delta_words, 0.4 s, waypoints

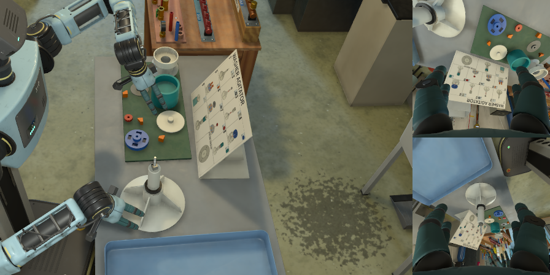R -105 1175 637, 16 91 39, -93 0 37, 112, tips 19 -66 131, 19 66 131, -19 66 131, -19 -66 131. L -40 1171 1063, 30 94 14, -45 1 89, 112, tips 19 67 131, 19 -67 130, -19 -67 130, -19 67 130. Base. Camera 1516, 9 79 61, 99 -12 0

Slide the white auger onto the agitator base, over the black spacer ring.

R right 0 tipaway 0m500500500 L right 15 down 38 away 164 tipnear 3 ccw 2 tipleft 7 close 1m500500500r500500500 B500500500
